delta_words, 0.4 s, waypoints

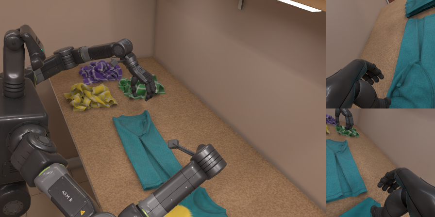R 140 693 780, -18 94 28, 39 -19 90, 44, tips 15 17 124, 21 77 125, 4 76 125, -12 77 122, -28 79 110. L -53 702 1247, 0 100 0, -91 0 42, 44, tips 15 -17 125, 21 -76 126, 4 -76 125, -13 -77 122, -28 -79 109. Base. Camera 844, 3 52 85, 100 -6 0

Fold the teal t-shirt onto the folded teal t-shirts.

R left 16 up 25 away 94 tipnear 7 ccw 25 tipright 12 open 1t500499500i500500500m500500500r500500500l500501500 L right 0 tipaway 0 open 1t500500500i500500500m500499500r500500500l500500500 B500500500
